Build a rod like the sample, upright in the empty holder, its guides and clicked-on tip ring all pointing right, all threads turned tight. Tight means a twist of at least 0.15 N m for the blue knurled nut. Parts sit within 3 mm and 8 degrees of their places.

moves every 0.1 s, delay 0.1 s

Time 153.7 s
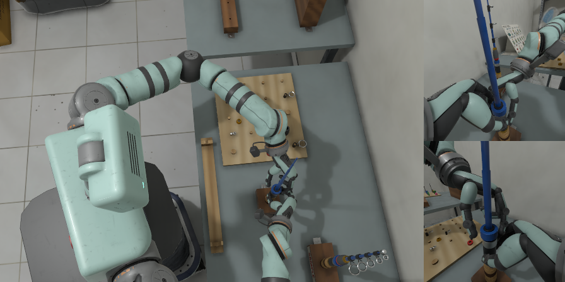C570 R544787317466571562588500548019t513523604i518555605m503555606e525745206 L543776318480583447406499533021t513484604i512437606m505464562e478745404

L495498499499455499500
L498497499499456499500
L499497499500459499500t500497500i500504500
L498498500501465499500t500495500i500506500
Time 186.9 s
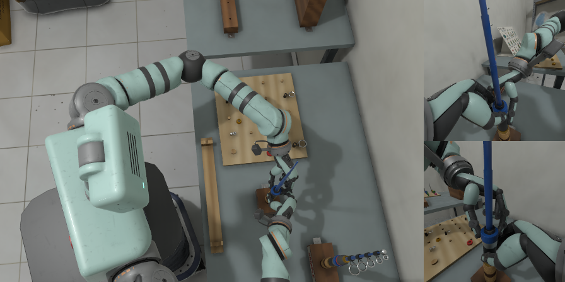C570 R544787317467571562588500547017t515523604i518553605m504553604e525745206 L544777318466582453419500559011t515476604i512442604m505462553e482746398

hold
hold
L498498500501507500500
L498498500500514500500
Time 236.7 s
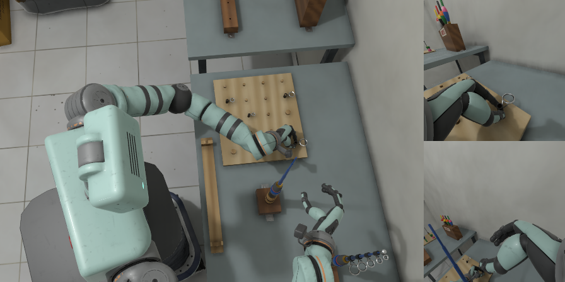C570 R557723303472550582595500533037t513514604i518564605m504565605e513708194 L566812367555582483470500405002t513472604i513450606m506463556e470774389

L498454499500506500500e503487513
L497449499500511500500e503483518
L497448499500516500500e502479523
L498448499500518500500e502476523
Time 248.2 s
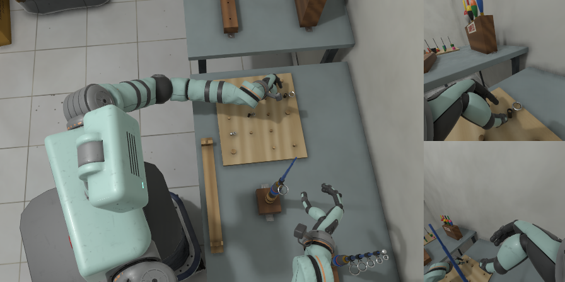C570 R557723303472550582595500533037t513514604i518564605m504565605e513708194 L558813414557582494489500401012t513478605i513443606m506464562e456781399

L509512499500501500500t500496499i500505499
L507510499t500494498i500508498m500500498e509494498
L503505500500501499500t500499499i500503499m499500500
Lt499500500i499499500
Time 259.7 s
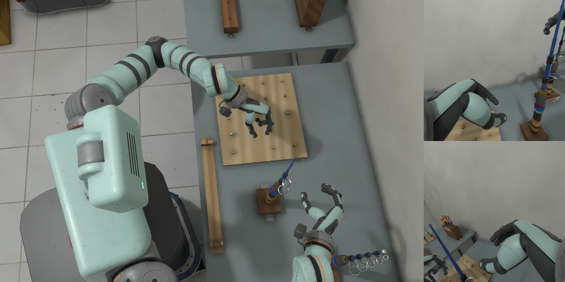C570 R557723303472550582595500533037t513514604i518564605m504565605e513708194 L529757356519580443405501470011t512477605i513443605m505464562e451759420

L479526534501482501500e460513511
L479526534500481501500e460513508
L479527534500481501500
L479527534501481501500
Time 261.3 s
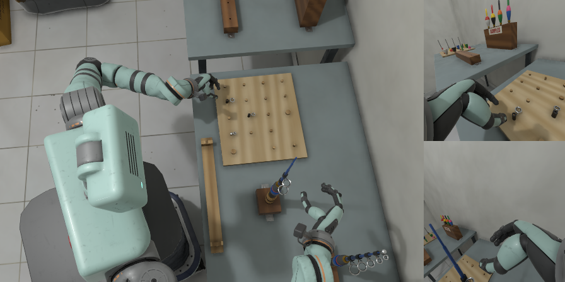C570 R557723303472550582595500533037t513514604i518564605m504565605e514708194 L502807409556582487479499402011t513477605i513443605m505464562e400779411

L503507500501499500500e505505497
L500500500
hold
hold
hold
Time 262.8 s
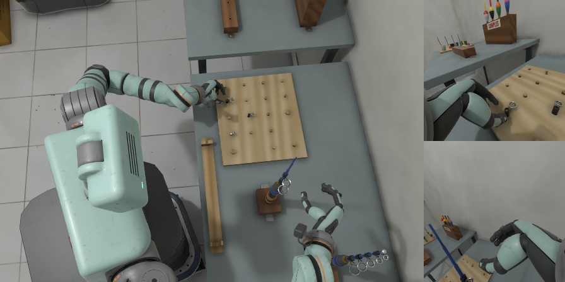C570 R557723303472550582595500533037t513514604i518564605m504565605e514708194 L507816408556582488479500402011t513477605i513444605m505464562e405784408

L507510499t501494499i501505499m500500498
L504505499t500498500i500503500m500499500
Lt500497499i500503499
Lt499501500i499499500
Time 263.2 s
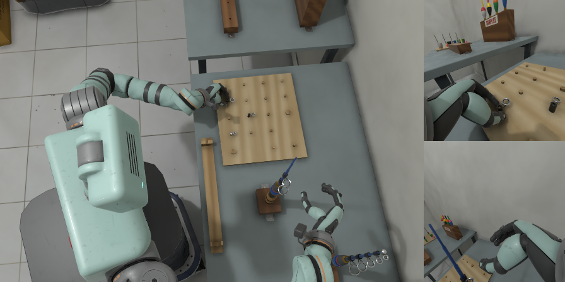C570 R557723303472550582595500533037t513514604i518564605m504565605e514708194 L510819408556582488479500402005t513473604i513447605m505463562e407785407

Lt500499500i500501500m500500501
Lt500496499i500503499m500500498
Lt500497501i500502501m500500501
Lt500497501i500502501
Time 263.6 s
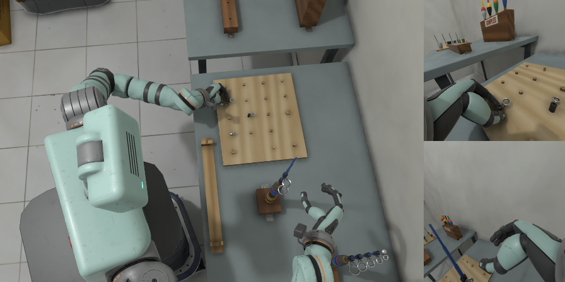C570 R557723303472550582595500533037t513514604i518564605m504565605e514708194 L509819408556582488479500402003t513472604i513449604m505463561e407785407

Lt500502500i500501501m500500501
Lt500500499i500503500
Lt500494498i500504498m500500499
Lt501492498i501505498m500500497
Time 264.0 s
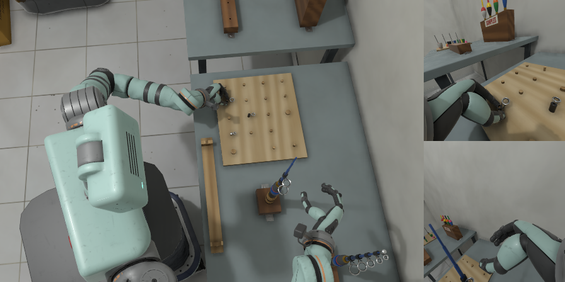C570 R557723303472550582595500533037t513514604i518564605m504565605e514708194 L509819408556582488479500402002t513472604i513451605m505463562e407785407

hold
Lm500500497
Lm500500497
hold
Lm500500497
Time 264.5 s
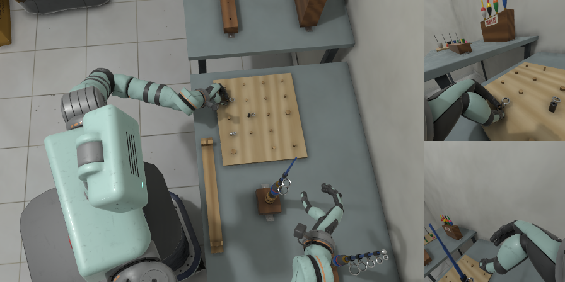C570 R557723303472550582595500533037t513514604i518564605m504565605e514708194 L509819408556582488479500402000t513470604i514452604m505463557e407785407

hold
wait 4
L499495500
L499491500e502496504
L500484499
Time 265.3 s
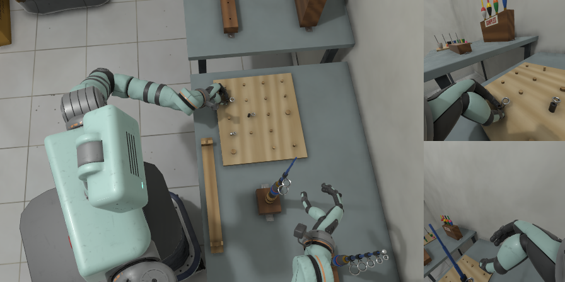C570 R557723303472550582595500533037t513514604i518564605m504565605e514708194 L509818408556582488479500402000t513470604i514452604m505463556e407785408

L501475496499501500500
L505467488499505500500
L509461480500510500500e515493509
L509462478500515500500e515487515
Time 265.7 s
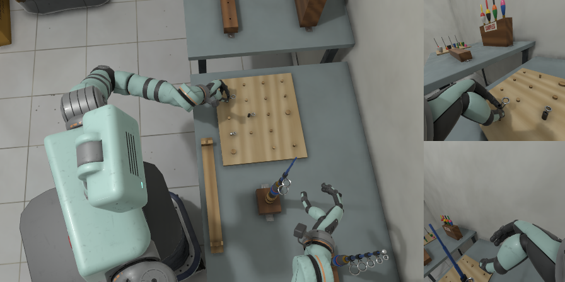C570 R557723303472550582595500533037t513514604i518564605m504565605e514708194 L511806404555582485474500403000t513469604i514451605m505463556e411783410

L509465480500518500500e513483518
L509466481500519500500e513481518
L508466481500519499500e514479517
L508466481500519499500
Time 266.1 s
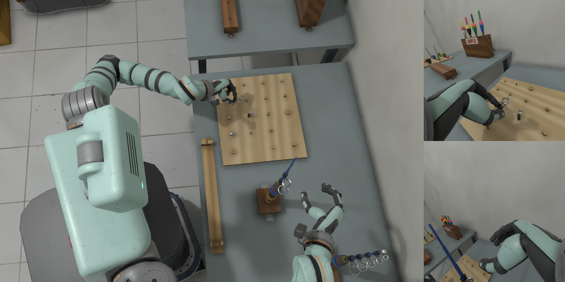C570 R557722303472550582595500533037t513514604i518564605m504565605e514708194 L516791395549582471450500414000t513469604i514451605m505463556e417775418

L509466481499519500500
L509466481499519500500
L509466481500519500500
L509466481500519500500
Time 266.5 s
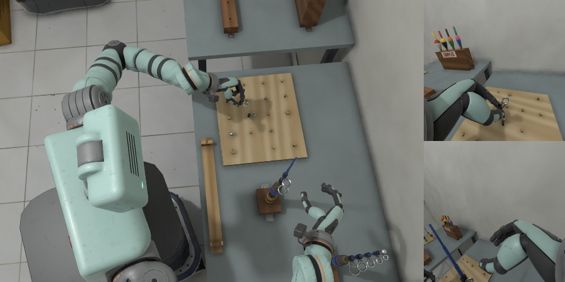C570 R557723303472550582595500533037t513514604i518564605m504565605e514708194 L519777386539582458427500431000t513469604i514451605m505463556e425765424

L509466481499519500500
L508466480499519500500
L508466480500519499500
L509466480500519499500
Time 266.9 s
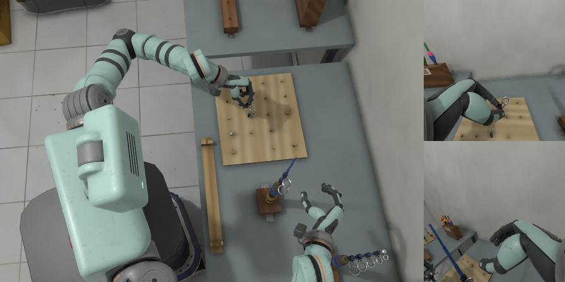C570 R557723303472550582595500533037t513514604i518564605m504565605e513708194 L523763377525582449411500455000t513469604i514451605m505463556e435756427

L509466480499519500500
L509467479499519500500
L509467479500519500500e532487492
L509467479500519500500
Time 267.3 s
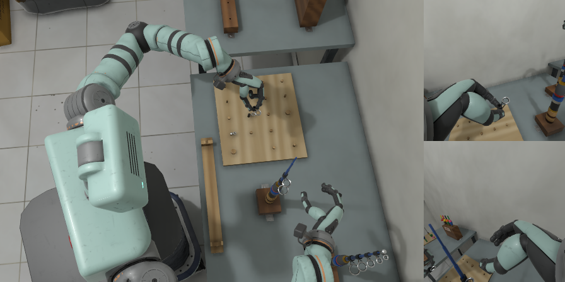C570 R557723303472550582595500533037t513514604i518564605m504565605e513708194 L528748368510582444402500483000t513469604i514451605m505463556e448748425

L509467479499519499500
L509465478499518499500
L509463477500517500500
L509460474500513500500
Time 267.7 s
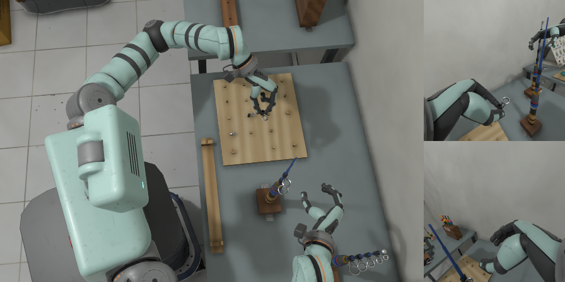C570 R557723303472550582595500533037t513514604i518564605m504565605e513708194 L532734359493582443401500511000t513469604i514451605m505463556e463739420

L510456471500507499500e533472478
L510455470500503499500
L510455470
L510454470
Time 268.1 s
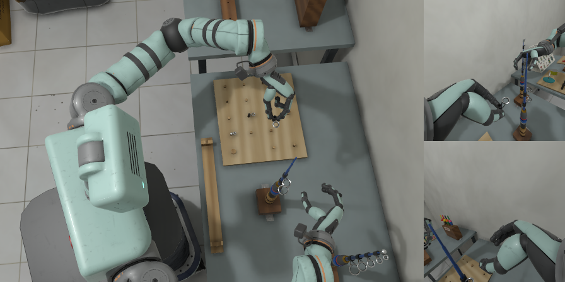C570 R557723303472550582595500533037t513514604i518564605m504565605e513708194 L537715346487582445402500522000t513469604i514451605m505463556e476724410

L509456469
L508464465
L507474462
L505487469
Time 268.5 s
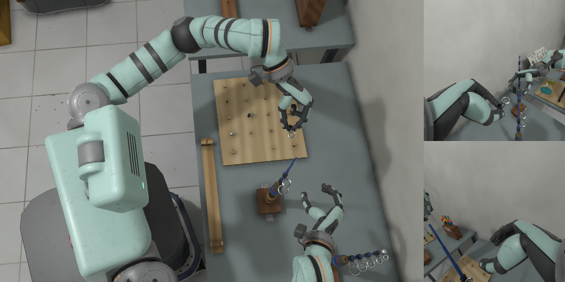C570 R557723303472550582595500533037t513514604i518564605m504565605e513708194 L542698331487582445402499522000t513469604i514451605m505463556e484709398

L502497479
L499500489
L498500495
hold
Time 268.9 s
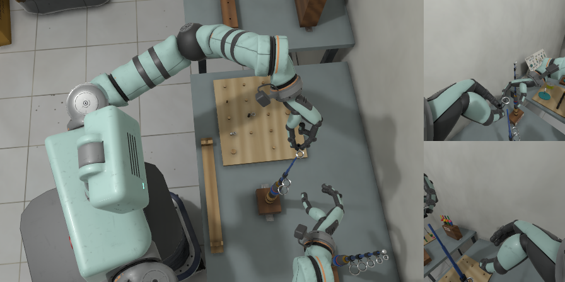C570 R557723303472550582595500533037t513514604i518564605m504565605e513708194 L543697323488582444402500521000t513469604i514451605m505463556e486708394

hold
hold
hold
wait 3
L498500496499502502500
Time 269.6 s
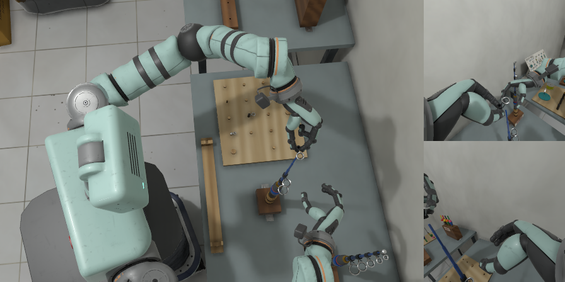C570 R557723303472550582595500533037t513514604i518564605m504565605e513708194 L543697322488582444402500521000t513469604i514451605m505463556e486708394

L498502492498505503500
L499505493499504502500
L499507496500503501500e505510494
L498509498
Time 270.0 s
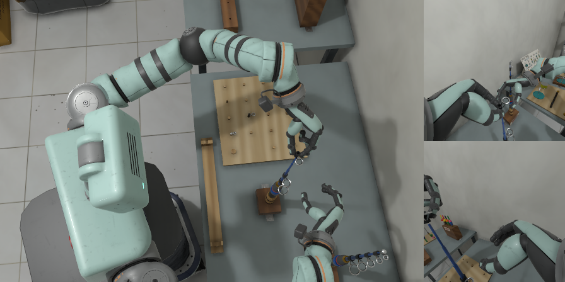C570 R557723303472550582595500533037t513514604i518564605m504565605e513708194 L543700319482581444404497527000t513469604i514451605m505463556e488711391

L498512500
L498519501
L498522501
L499517501
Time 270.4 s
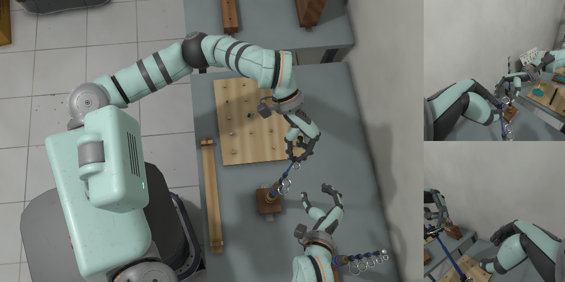C570 R557723303472550582595500533037t513514604i518564605m504565605e513708194 L543708319482581444404497527000t513469604i514451605m505463556e488717393

L499510501
L498506501
L498504500
L498507500
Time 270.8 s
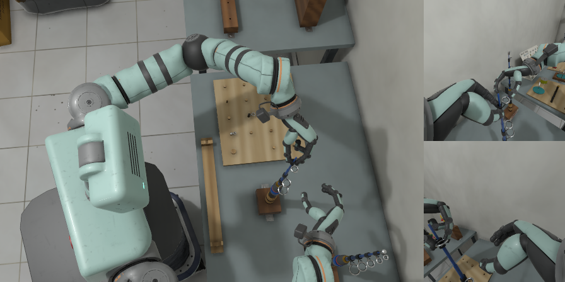C570 R557723303472550582595500533037t513514604i518564605m504565605e513708194 L543712319482581444404497527000t513469604i514451605m505463556e488720394

L498512501
L499519501
L499523501t499500500i499500500
L498519501t499503502i499499502m500500507
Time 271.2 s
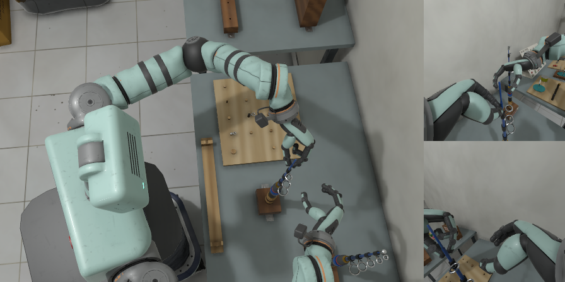C570 R557723303472550582595500533037t513514604i518564605m504565605e513708194 L543719319482581444404497527000t514465603i514454604m505463556e487724395

L498513500t500502501i500499501m500500506
L498506500t500499500i500502500m500500503
Lt500501500i500501500m500500502
Lt500497499i500504499m500501500
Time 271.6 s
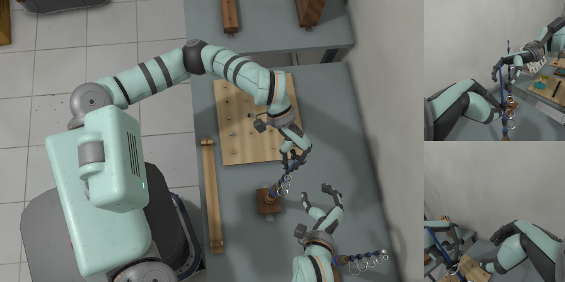C570 R557723303472550582595500533037t513514604i518564605m504565605e513708194 L543724319482581444404497527000t513467604i514454605m505463561e486729396

Lt500497499m500500498
L499498501500499500500m500500497
L498498501499496500500
L498498501499494500500m500500497
L498498501500492500500
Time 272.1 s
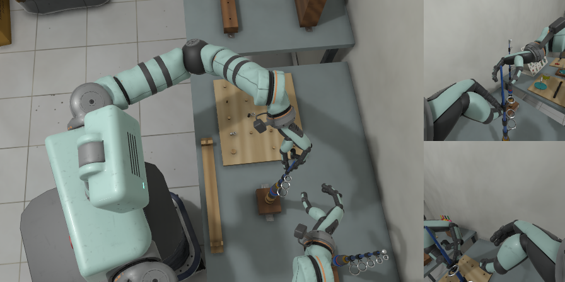C570 R557723303472550582595500533037t513514604i518564605m504565605e513708194 L543724319484580443403497524000t513465603i514455605m505463559e486729397

L497498501501491500500t500503501i500497501m500500502
L497499501500491500500m500500502
L498499501500493499500
L498498501500496499500m500500502
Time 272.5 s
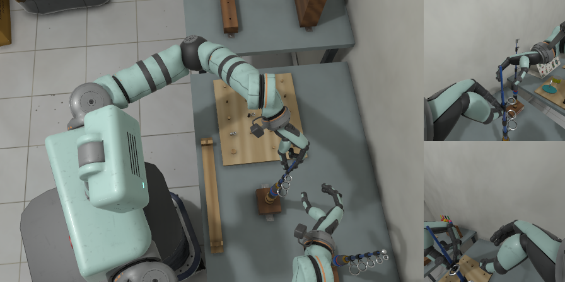C570 R557723303472550582595500533037t513514604i518564605m504565605e513708194 L543724319490581441401497512000t513467604i514454605m505464559e485727399

Lm500500503
Lm500500502
L499499500m500500502
L499499500500499500500
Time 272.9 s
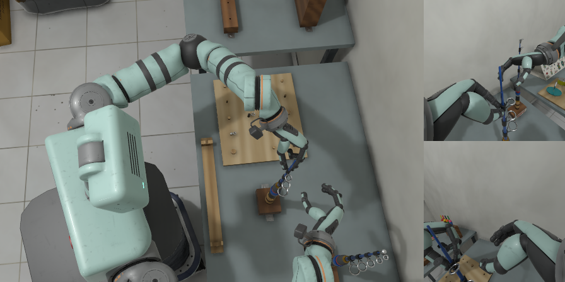C570 R557723303472550582595500533037t513514604i518564605m504565605e513708194 L543724319493581441400498509000t513468604i514453606m505463562e485727399

L498499501500496500500
L497498501500494500500e500501500
L497498500500492500500
L498498500500491500500
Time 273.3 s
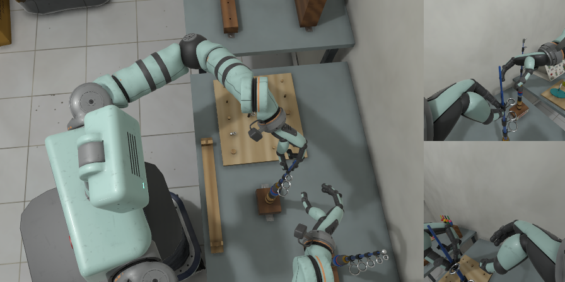C570 R557723303472550582595500533037t513514604i518564605m504565605e513708194 L543724319498581441400497500000t513468604i514453606m505464563e485726399

L498498501500492500500
L498499501500493500500
L498499501500495500500
L498498501
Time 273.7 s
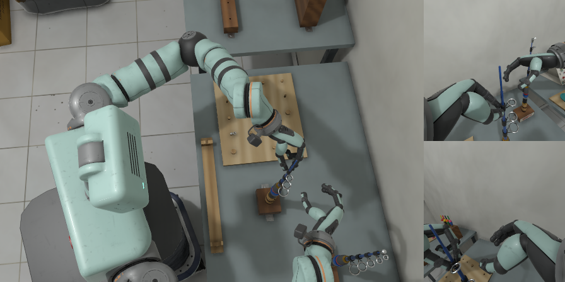C570 R557723303472550582595500533037t513514604i518564605m504565605e513708194 L543724319504581441401497490000t513468604i514453606m505464563e484724400

hold
hold
L498498501500497500500
L498498500500494500500
L498499500500493500500
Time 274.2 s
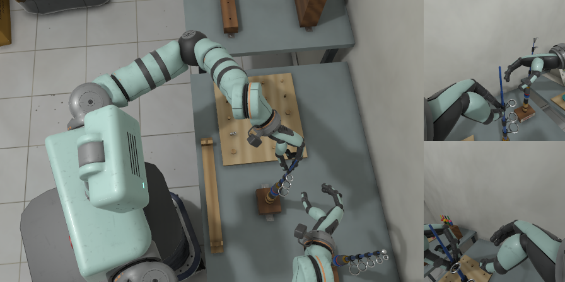C570 R557723303472550582595500533037t513514604i518564605m504565605e513708194 L543724319506581441401497486000t513468604i514453606m505464563e484723400

L497499500500492500500
L497498501500492500500
L498498501500493499500
hold
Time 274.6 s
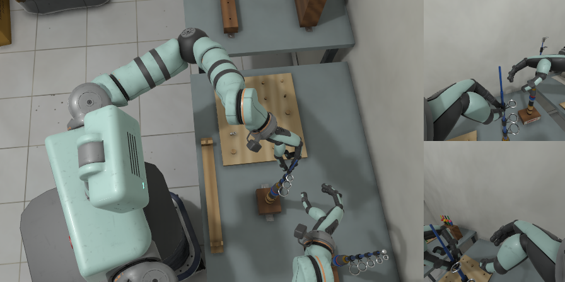C570 R557723303472550582595500533037t513514604i518564605m504565605e513708194 L543724319513581442403497475000t513468604i514453606m505464563e484720400

L498499501500499500500
hold
hold
L498498500500497500500
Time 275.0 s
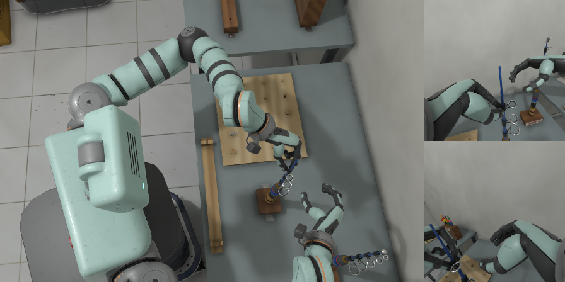C570 R557723303472550582595500533037t513514604i518564605m504565605e513708194 L543724319514581442404497473000t513468604i514453606m505464563e484720400

L498498500500494500500
L498498500500493500500
L498498500500492500500
L498499500500493500500
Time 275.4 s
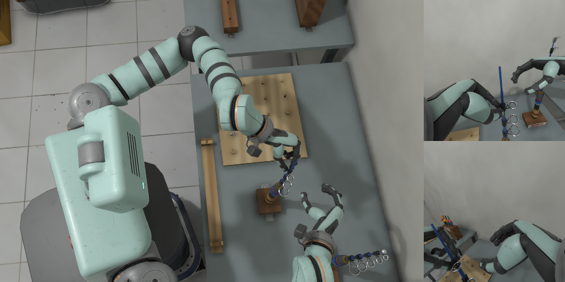C570 R557723303472550582595500533037t513514604i518564605m504565605e513708194 L543724319520581444407497463000t513468604i514453606m505464563e485716399

L498498501500494500500
L498499501500496500500
hold
hold
